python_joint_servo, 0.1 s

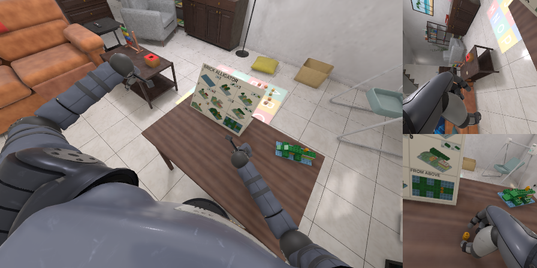R joints 12 10 -47 90 -22 -69 98, 504 -39 28, 23 30 -93, 80 -60 0, 18, tips 15 24 124, 15 70 126, 6 43 74, -10 40 66, -21 39 59. L joints 21 67 -16 104 25 -81 18, 513 561 301, -11 57 -82, -98 -19 0, 34, tips 15 -13 124, 15 -80 125, 6 -44 74, -10 -40 66, -21 -39 59. Torso joints 774. Base. Camera 115 26 731, 50 20 -84, 37 -93 0
right.servo_j([0.204, 0.169, -0.822, 1.576, -0.382, -1.213, 1.702])
right.gripper.move(0.018)
right.move_thumb(0.015, 0.024, 0.124)
right.move_index(0.015, 0.070, 0.126)
right.move_middle(0.006, 0.043, 0.074)
right.move_ring(-0.010, 0.040, 0.066)
right.move_little(-0.021, 0.039, 0.059)
left.servo_j([0.360, 1.173, -0.274, 1.820, 0.442, -1.415, 0.306])
left.gripper.move(0.034)
left.move_thumb(0.015, -0.013, 0.124)
left.move_index(0.015, -0.080, 0.125)
left.move_middle(0.006, -0.044, 0.074)
left.move_ring(-0.010, -0.040, 0.066)
left.move_little(-0.021, -0.039, 0.059)
torso.move(0.774)
base.move(0.000, 0.000, 0.000)

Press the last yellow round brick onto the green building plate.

right.servo_j([0.202, 0.166, -0.823, 1.556, -0.389, -1.195, 1.710])
right.gripper.move(0.012)
right.move_thumb(0.015, 0.028, 0.124)
right.move_index(0.015, 0.065, 0.126)
right.move_middle(0.006, 0.043, 0.073)
right.move_little(-0.022, 0.039, 0.059)
left.move_middle(0.007, -0.044, 0.074)
left.move_little(-0.022, -0.039, 0.060)
